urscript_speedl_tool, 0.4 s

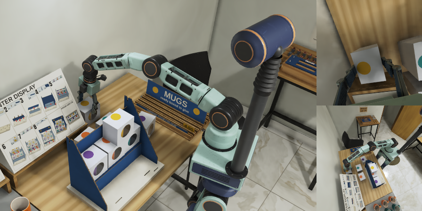R -258 1324 1543, -11 99 7, 78 13 -61, 85. Base. Camera 1388, 6 64 77, 100 -9 0

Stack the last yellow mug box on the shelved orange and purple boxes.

speedl(in_tool([-0.004, 0.008, -0.093, 0.00, 0.02, 0.00]), a=5)
rq_move(101)
set_base([0.000, 0.000, 0.000])
